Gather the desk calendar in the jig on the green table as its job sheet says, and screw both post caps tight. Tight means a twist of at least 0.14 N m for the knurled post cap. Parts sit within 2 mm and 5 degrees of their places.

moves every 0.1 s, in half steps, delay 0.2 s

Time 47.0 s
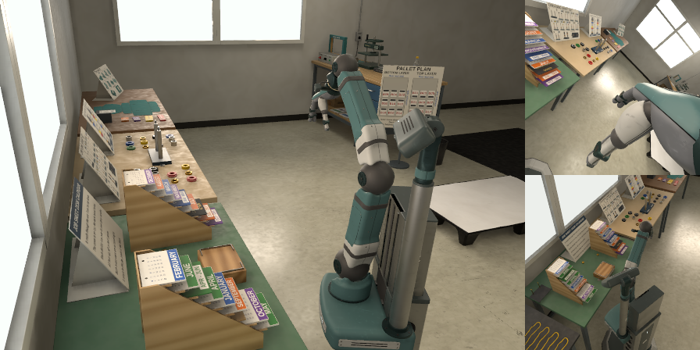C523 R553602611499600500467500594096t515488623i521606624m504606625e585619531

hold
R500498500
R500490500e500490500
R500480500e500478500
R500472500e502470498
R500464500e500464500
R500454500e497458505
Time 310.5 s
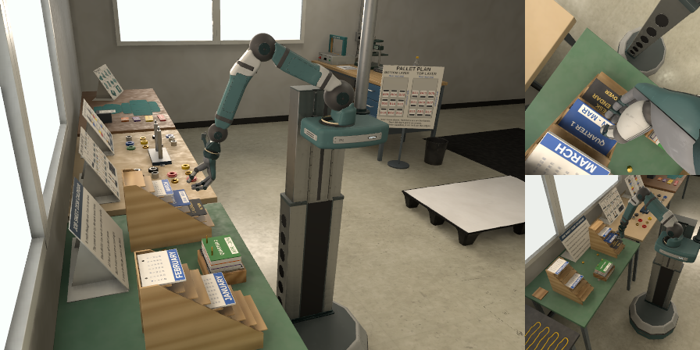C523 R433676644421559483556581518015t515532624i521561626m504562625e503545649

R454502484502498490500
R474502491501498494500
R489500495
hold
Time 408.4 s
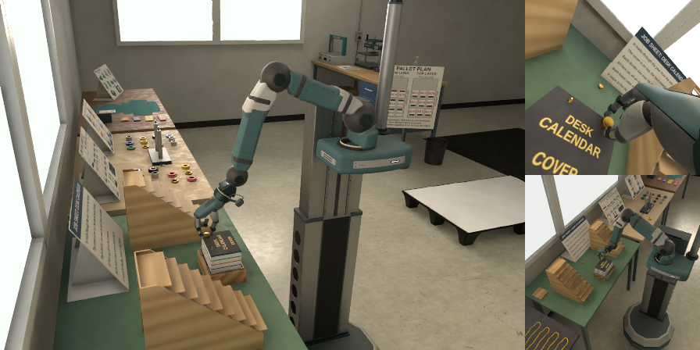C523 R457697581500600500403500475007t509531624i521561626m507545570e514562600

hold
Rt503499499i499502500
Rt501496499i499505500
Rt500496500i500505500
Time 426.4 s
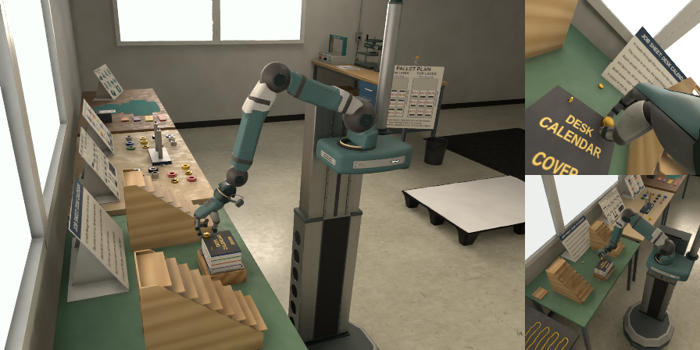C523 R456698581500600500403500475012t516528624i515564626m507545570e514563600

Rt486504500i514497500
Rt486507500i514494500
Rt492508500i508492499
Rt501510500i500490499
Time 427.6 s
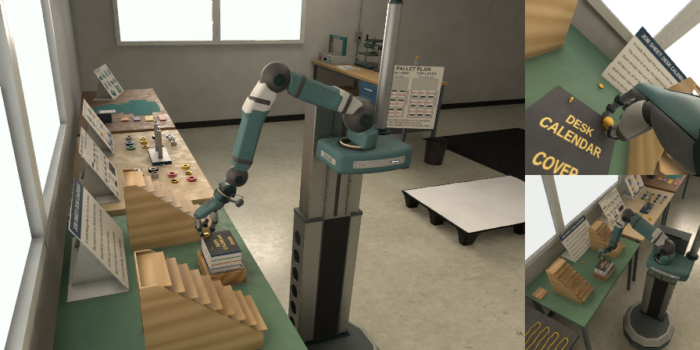C523 R457698581500600500403500475004t505533625i526558626m507545570e514563600

Rt511513496i495489496
hold
Rt508514495
Rt503499499i498502500
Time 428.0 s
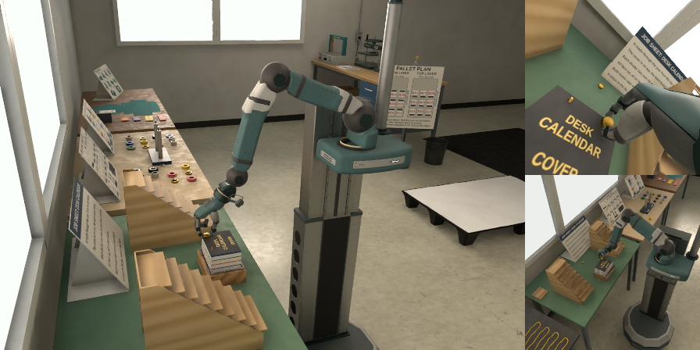C523 R456698581500600500403500475009t513530625i519562626m507545570e514563600

Rt502496499i499505500
Rt500496500i500505500
Rt494498500i506503500
Rt487502500i511499500
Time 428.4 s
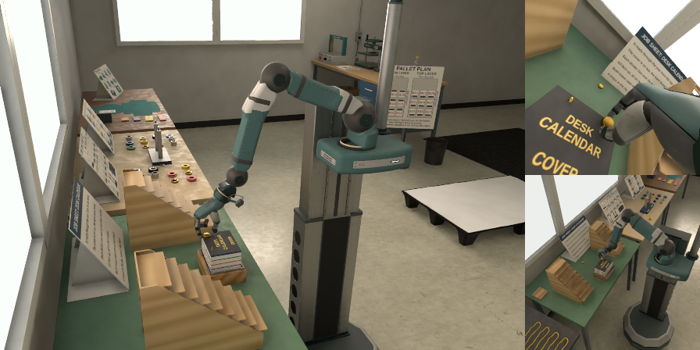C523 R457698581500600500403500475013t517527624i515566626m507545570e514563600

Rt484506500i514494500
Rt488508500i510492500
Rt497509500i503491499
Rt506511499i496489497
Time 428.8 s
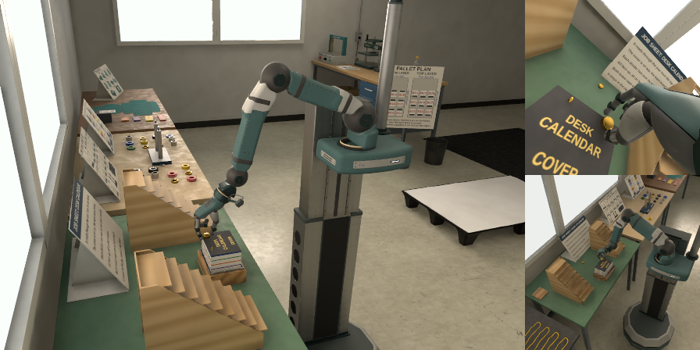C523 R457698581500600500403500475012t505528624i526565626m507545570e514563600

Rt510513498i493487496
Rt512508499i495492497
Ri495492498
Rt512508498i495492497
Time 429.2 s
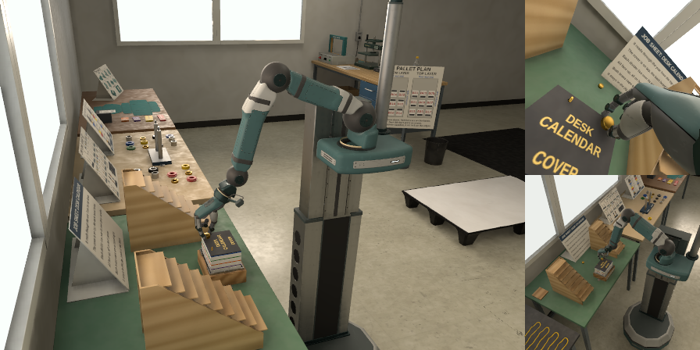C523 R457698581500600500403500475000t502536624i528556625m507545570e514563600

Rt512509497i494492496
Rt512510497i494491496
Rt513511496i494491496
Ri495490496
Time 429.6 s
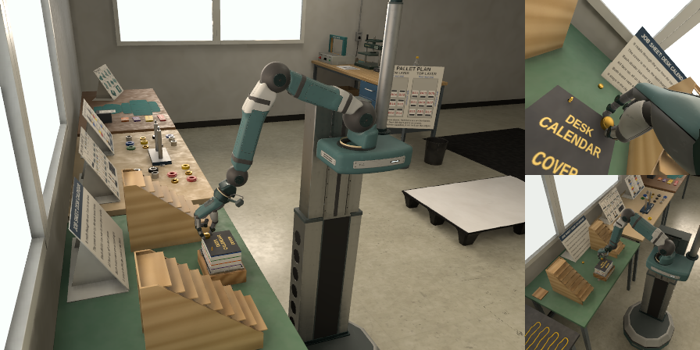C523 R456698581500600500403500475004t506532624i525559626m507545570e514563600

Rt511513496i495489496
hold
Rt504500499i497501500
Rt502497499i499504500
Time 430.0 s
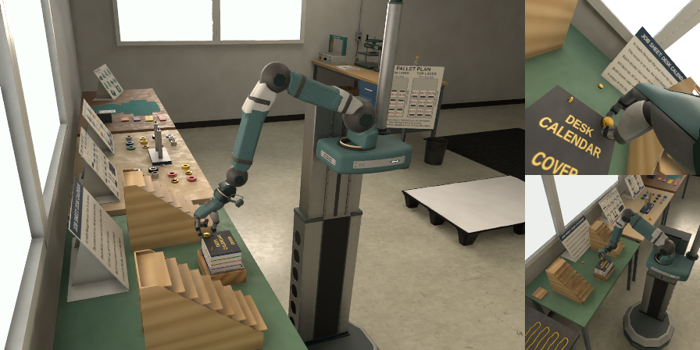C523 R456698581500600500403500475009t514529624i516562626m507545570e514563600

Rt501496500i499505500
Rt497497500i503503500
Rt490500500i509500500
Rt485504500i514496500
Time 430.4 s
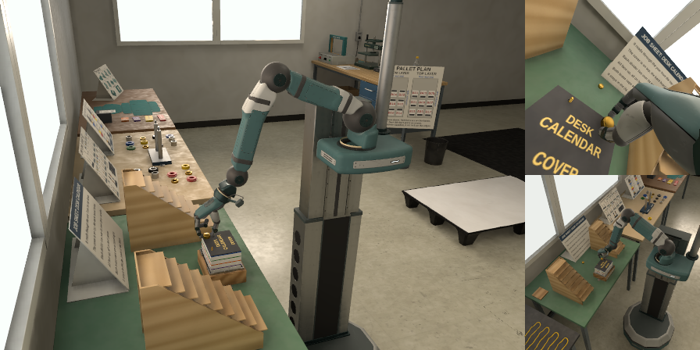C523 R457698581500600500403500475014t517526624i515567626m507545570e514563600

Rt486507500i513493500
Rt494508500i507492500
Rt503511499i498490498
Rt509513498i493487496
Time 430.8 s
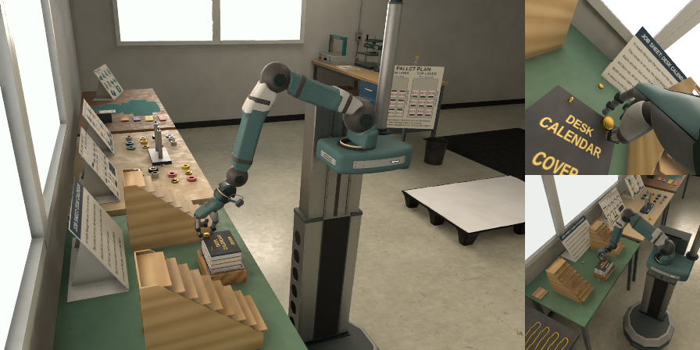C523 R457698581500600500403500475009t501530624i530562626m507545570e514563600

Rt512509499
Ri495492497
Rt511508499i495492497
Rt511509498i494492497
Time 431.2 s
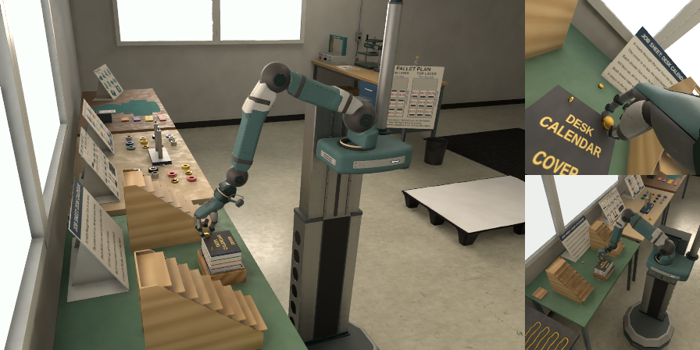C523 R457698581500600500403500475002t503534624i528557625m507545570e514563600

Rt512510497i494492496
Rt512511496i494491496
Rt512512496i495490496
Rt511513496i496489496
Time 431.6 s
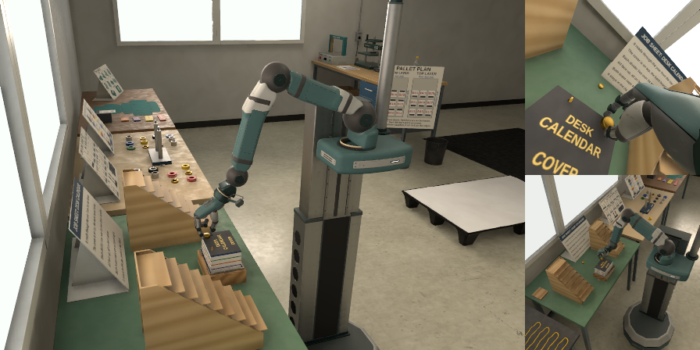C523 R457698581500600500403500475007t508531625i523560626m507545570e514563600

Ri497488496
Rt505500499i497501500
Rt503498499i498503500
Rt502496499i499505500
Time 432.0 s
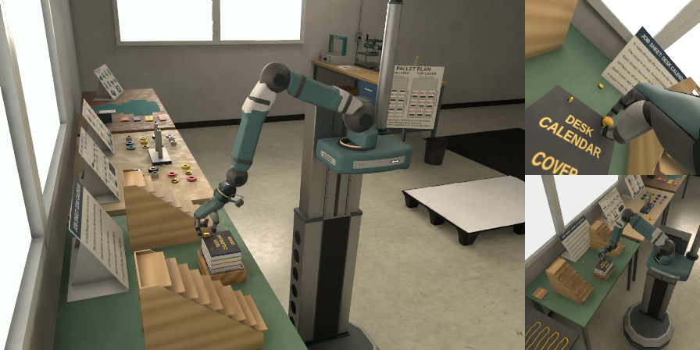C523 R456698581500600500403500475009t515529625i516563626m507545570e514563600

Rt499497500i501504500
Rt492499500i507502500
Rt486503500i512497500
Rt485507500i514493500
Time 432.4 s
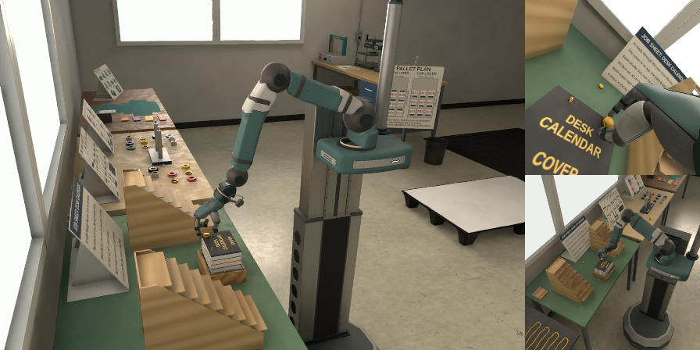C523 R457698581500600500403500475016t516526624i516568626m507545570e514563600

Rt490508500i509492500
Rt499509500i501491499
Rt507512499i495488497
Rt510513498i493487496
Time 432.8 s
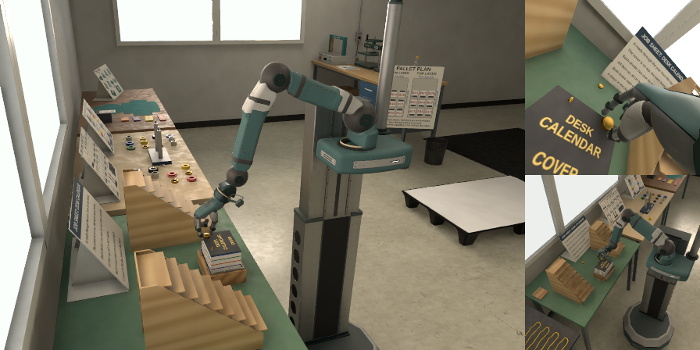C523 R457698581500600500403500475007t501531624i530562626m507545570e514563600

Rt511508499i495492497
Rt511507499i495492497
Rt512508498i495492496
Rt512509497i494492496
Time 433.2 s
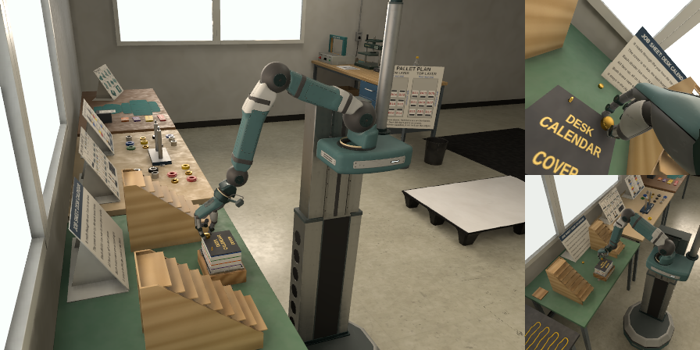C523 R457698581500600500403500475002t503534624i527557626m507545570e514563600

Rt512510497i494491496
Rt512511496i494490496
Rt512512496i495489496
hold
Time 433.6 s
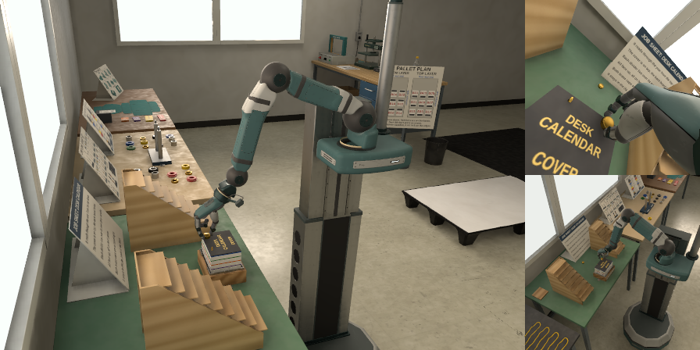C523 R456698581500600500403500475007t508531624i522561626m507545570e514563600

R502500501t509514495
Rt503499499i498502500
Rt502496500i498505500
Rt501496500i499505500
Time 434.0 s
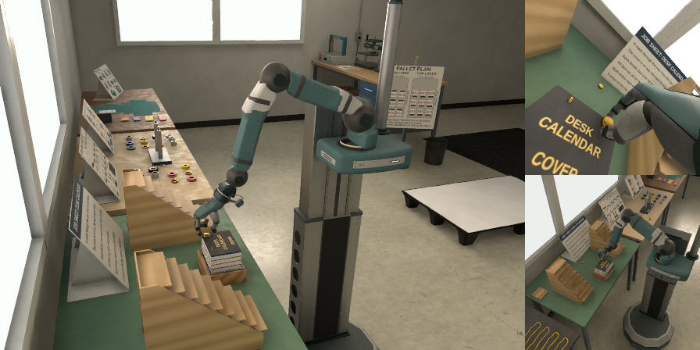C523 R456698581500600500403500475009t515529624i516562626m507545570e514563600

R500500500t496497500i504503500
Rt489501500i511499500
Rt484505500i514495500
Rt487507500i512493500
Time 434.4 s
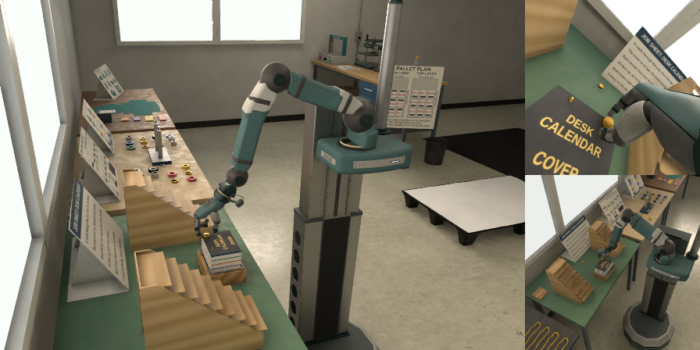C523 R457698581500600500403500475016t514525624i518568626m507545570e514563600

Rt495509499i504492499
Rt505511499i497489498
Rt510513498i493487496
Rt511509499i494491497
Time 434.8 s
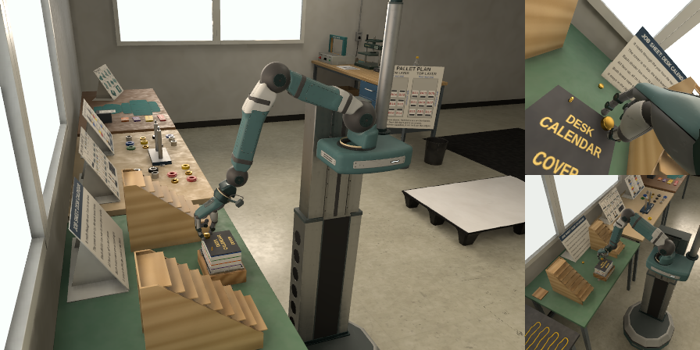C523 R457698581500600500403500475004t501533624i530559626m507545570e514563600

Rt511508499
Rt511508499i495492497
Rt512509498i495492497
Rt512510497i494492496
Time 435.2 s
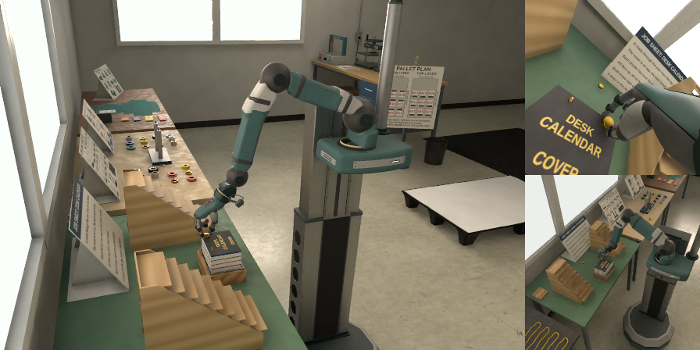C523 R457698581500600500403500475003t504533624i526557625m507545570e514563600

Rt512511496i494491496
Rt512512496i495489496
Ri496488496
Rt509514495
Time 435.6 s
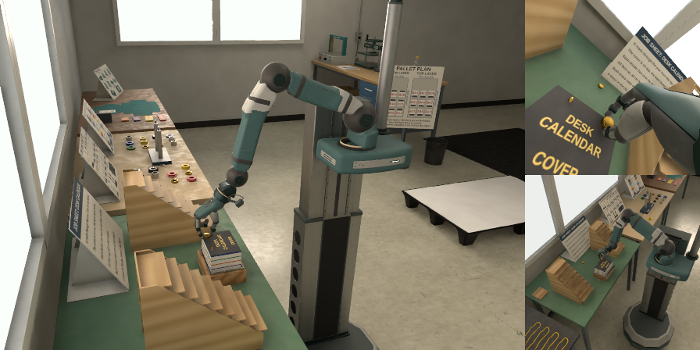C523 R457698581500600500403500475007t509531624i521561626m507545570e514563600

Rt504500499i498501500
Rt503497499i499504500
Rt502496500i499505500
Rt498497500i502503500
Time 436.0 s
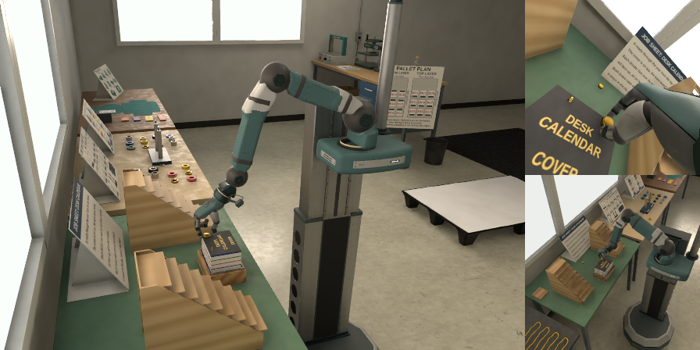C523 R456698581500600500403500475011t516529624i516564626m507545570e514563600

Rt491499500i508501500
Rt485504500i513496500
Rt485507500i513493500
Rt492508500i508492499
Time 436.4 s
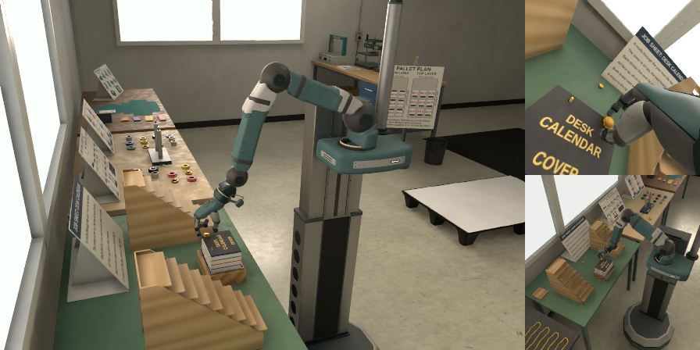C523 R457698581500600500403500475015t512526624i521567626m507545570e514563600

Rt501510499i500491498
Rt508512499i494488497
Rt510513498i493488497
Rt511508499i495492498
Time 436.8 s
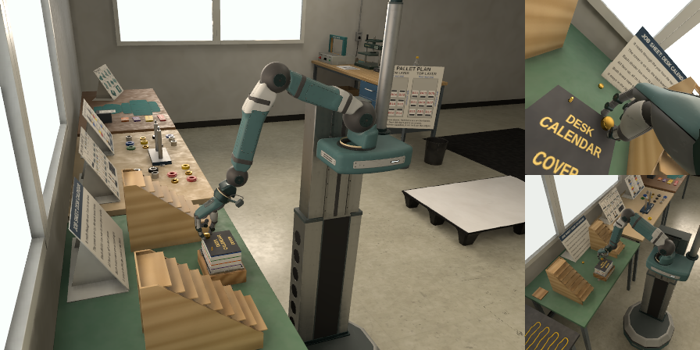C523 R457698581500600500403500475002t502534624i529557625m507545570e514563600

Ri495492497
Rt512508498i494492496
Rt512509497i494492496
Rt512511496i494492496
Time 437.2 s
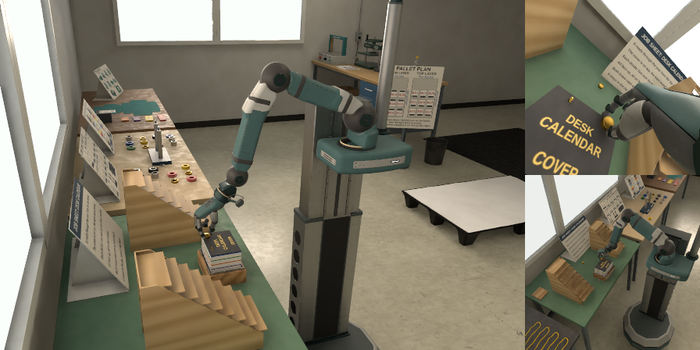C523 R457698581500600500403500475003t504533624i527557626m507545570e514563600

Rt512512496i494490496
Rt511513496i495489496
Rt510514496i497488496
hold
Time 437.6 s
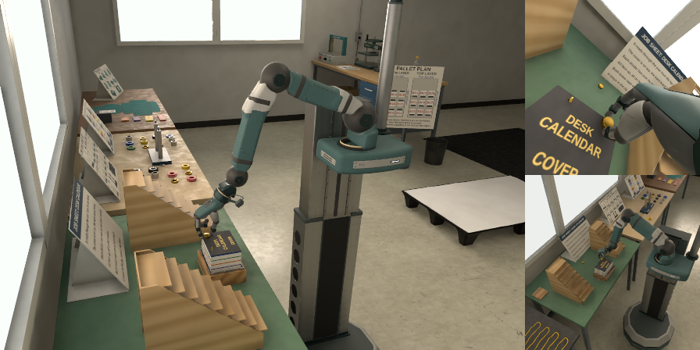C523 R456698581500600500403500475008t511530624i519562626m507545570e514563600

Rt503499499i498502500
Rt502496499i499505500
Rt500496500i500505500
Rt494498500i506503500
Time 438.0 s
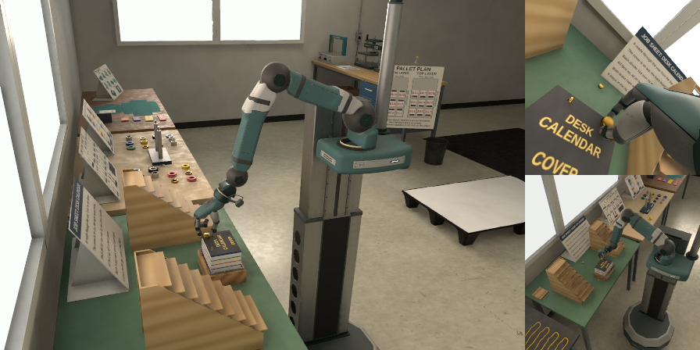C523 R456698581500600500403500475011t517528624i515564626m507545570e514563600

Rt487501500i511498500
Rt484506500i514494500
Rt489508500i510492500
Rt498509500i503492499
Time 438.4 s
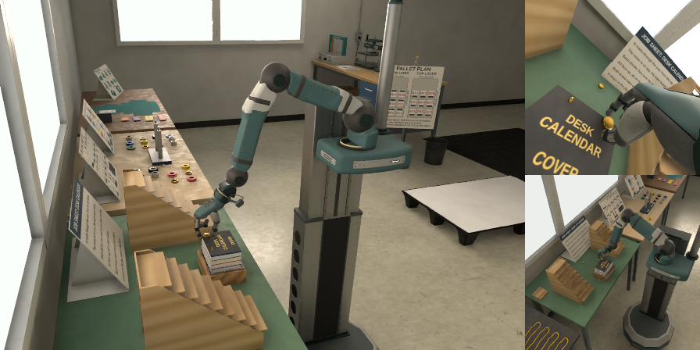C523 R457698581500600500403500475014t508526624i524566626m507545570e514563600

Rt506512499i496489498
Rt510513498i493487496
Rt511509499i495491497
Rt511508499i495492497
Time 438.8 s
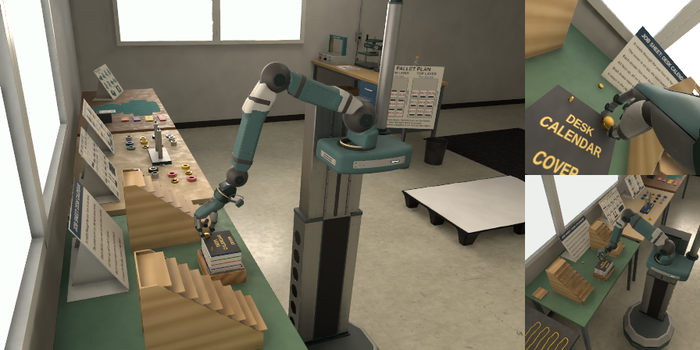C523 R457698581500600500403500475001t502535624i529557626m507545570e514563600

hold
Rt511509498i495492497
hold
Rt511510497i496491496
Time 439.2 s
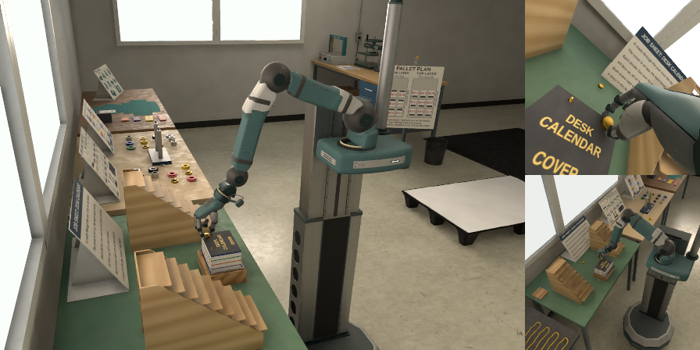C523 R457698581500600500403500475003t504533625i526558626m507545570e514563600

Ri496491496
Rt510511497i495491496
hold
Rt501500499i500502500
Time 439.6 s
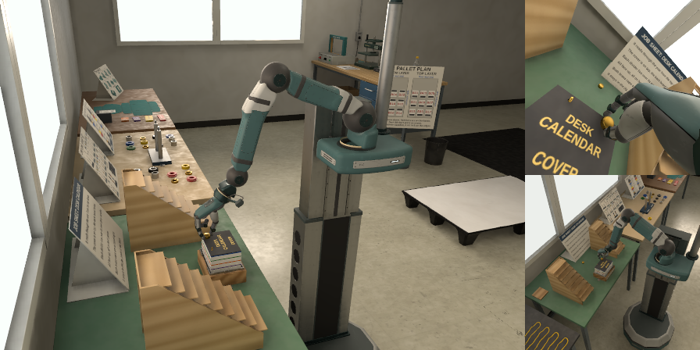C523 R457698581500600500403500475006t508531624i524560626m507545570e514563600

Rt498497499i502504500
Ri503504500
Rt497498500i503502500
Rt494501500i505499500
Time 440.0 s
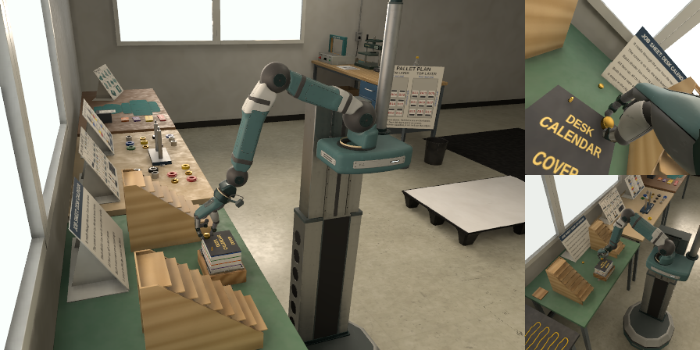C523 R457698581500600500403500475011t508528624i523564626m507545570e514563600

Rt493504500i507496500
Rt493505500i506495500
Rt499506500i502494499
Rt505509499i496491498
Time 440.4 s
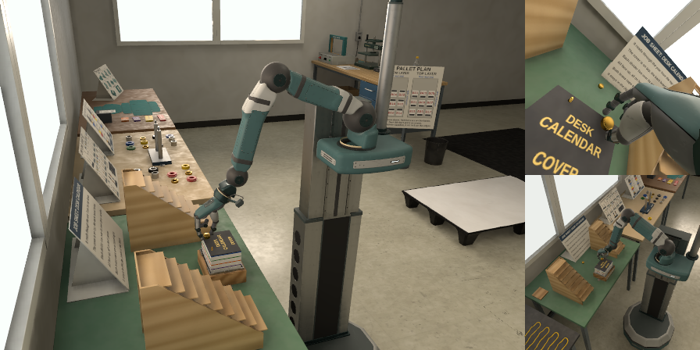C523 R457698581500600500403500475009t502530624i530563626m507545570e514563600

Rt510512499i493488497
Rt512509499i494491497
hold
Ri496492497
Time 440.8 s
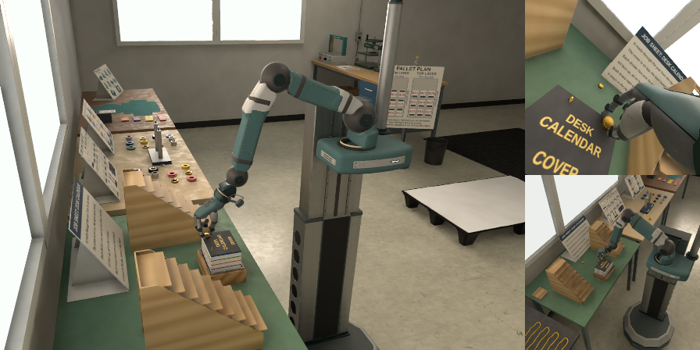C523 R457698581500600500403500475001t503535624i528556625m507545570e514563600

hold
Ri496492497
hold
hold
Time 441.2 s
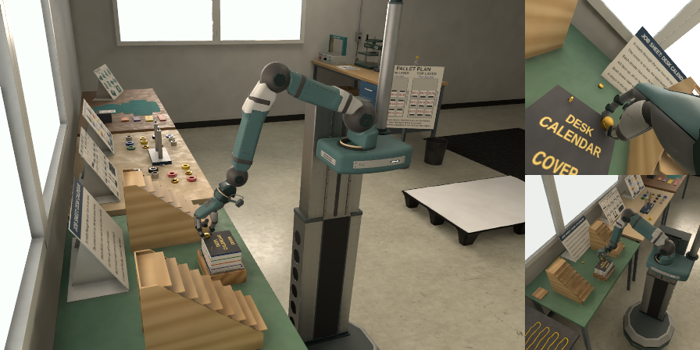C523 R457698581500600500403500475003t504534624i527557626m507545570e514563600

hold
Rt509509498
Rt507512497i496489496
Rt504508498i498494497
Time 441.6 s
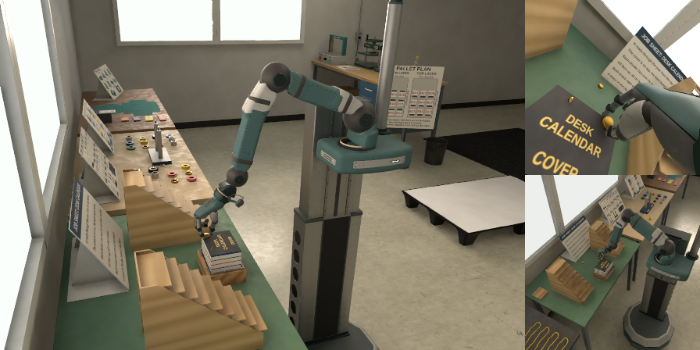C523 R457698581500600500403500475003t505533624i526558626m507545570e514563600

Rt499501499i502501499
Rt497498500i504504500
R500500500t499496500i501505501
Rt504494500i496506501
Rt510494500i490506500
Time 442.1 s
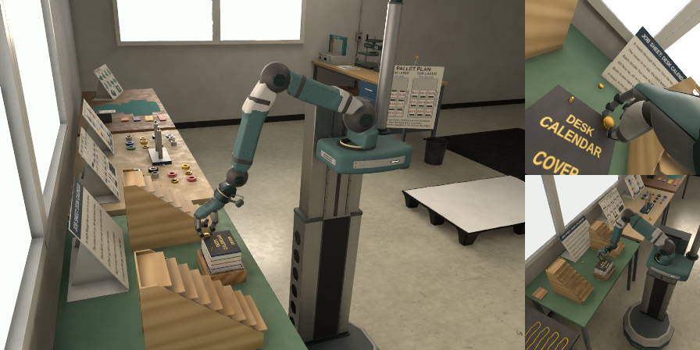C523 R457698581500600500403500475005t503532624i528560625m507545570e514563600

Rt512495500i488505500
Rt499501500i501500500
Rt502500501i498501500m500499503
Rt503499500i497501499m500499504
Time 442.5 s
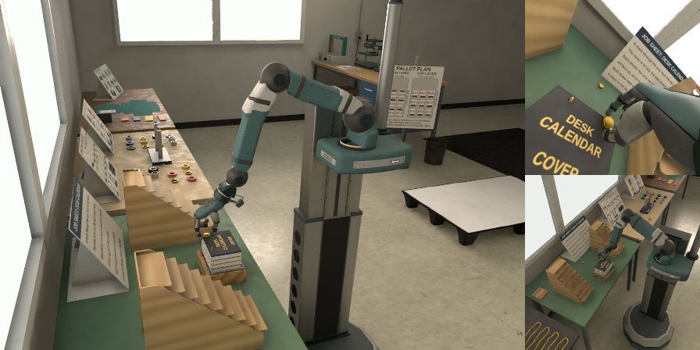C523 R457698581500600500403500475015t511526624i520567626m507545570e514563600

Rt506501500i494501499
Rt503507500i497496500
Rt501505500i499497500
Rt500502500i499495500
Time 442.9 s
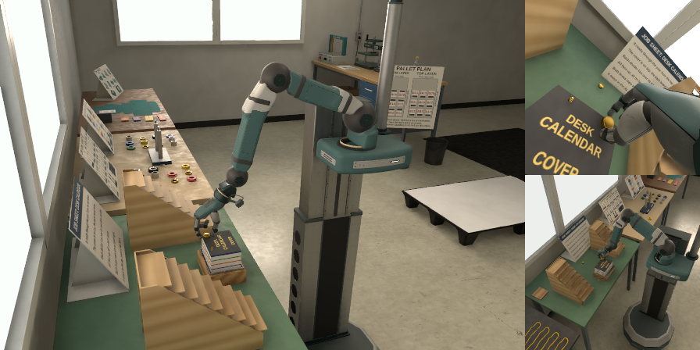C523 R457698581500600500403500475015t514526624i517568625m507544573e514563600

Ri499499500
Rt500506499i500495499
Rt501511497i502491497m500500497
Rt501514496i502488496
Rm500500497
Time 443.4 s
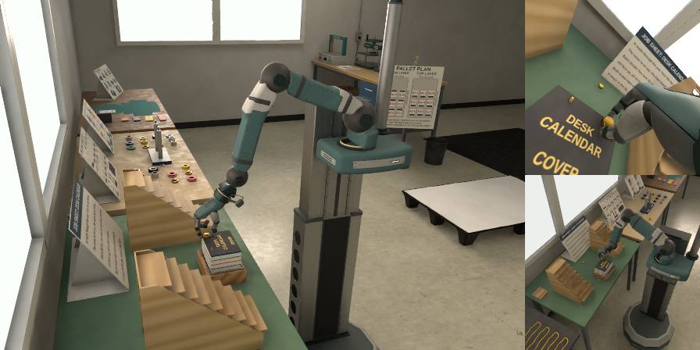C523 R457698581500600500403500475010t515529625i515564626m507544573e514563600

Rm500500497
Rm500500497
Rm500500497
hold
Rm500500497
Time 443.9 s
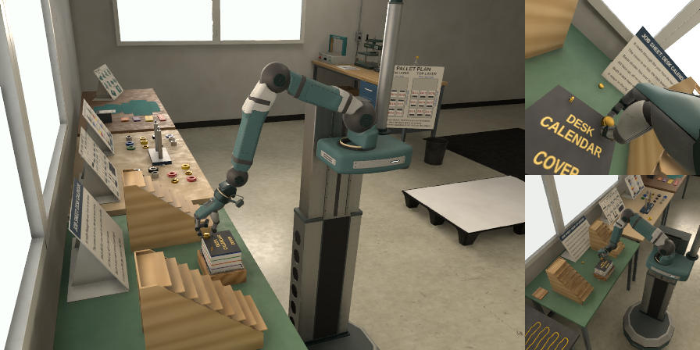C523 R457698581500600500403500475009t515530624i515564625m507544569e514563600

hold
Rm500500497
hold
hold
Rm500501499
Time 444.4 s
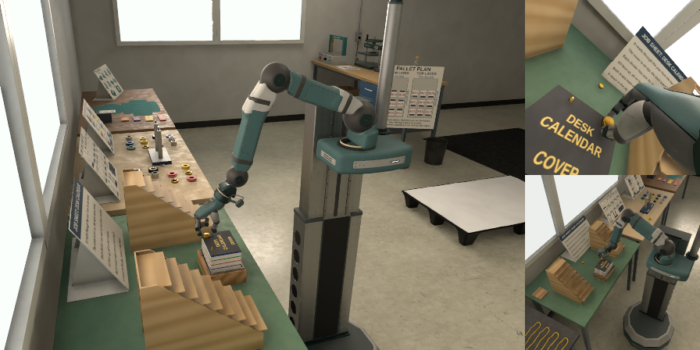C523 R457698581500600500403500475009t515530624i515564625m507544564e514563600

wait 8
R497498501t501510497i501490497m500500501
Rt500499500i500501500m500500502
Rt500496500i501505500m500500503
Rt496497500i505504500
Rt490501500i510501500m500500502
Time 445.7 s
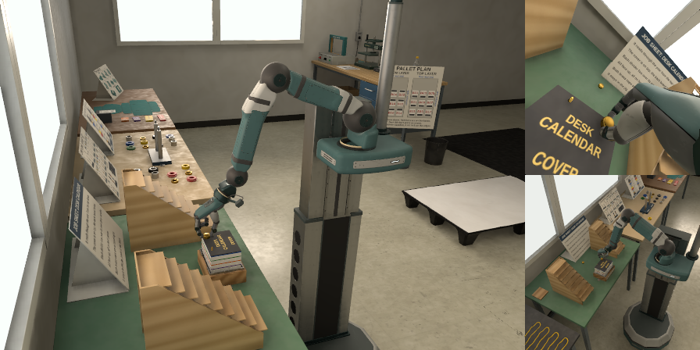C523 R456698581500600500403500475012t515528625i515564625m507545564e513563600

Rt486505500i513495500m500500502
Rt487507500i511493500
Rt495508500i504492500m500500502
Rt504511499i497490498
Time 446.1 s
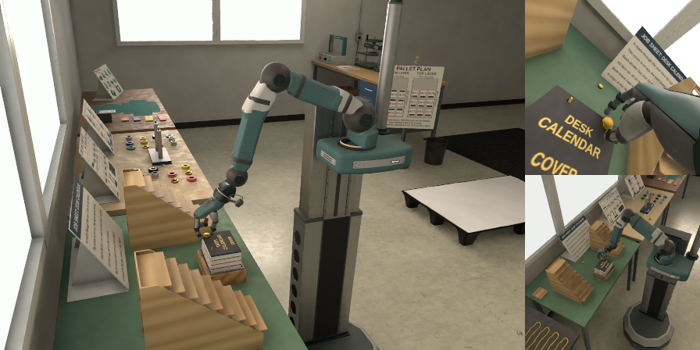C523 R456698581500600500403500475011t503529625i528564625m507545567e514563600

Rt510513498i493487496
Rt512509499i494491497
Rt511507499m500500501
Rt511508499i495492497
